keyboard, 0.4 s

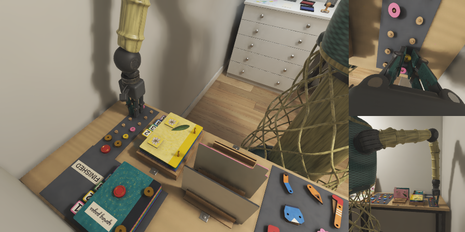R -142 547 552, 0 100 0, -86 0 51, 15. Base. Camera 1375, 2 72 69, 100 -3 0

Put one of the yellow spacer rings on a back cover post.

> d16 r39 s12 x3
